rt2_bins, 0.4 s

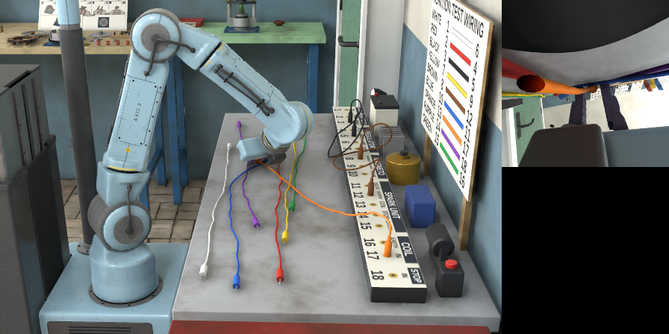R 365 178 15, -33 66 -67, -89 -45 -1, 21. Base. Camera 412 -1302 597, -5 92 -38, 100 4 -1

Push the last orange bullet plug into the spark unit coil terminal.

0 128 128 128 129 129 128 255 128 128 128
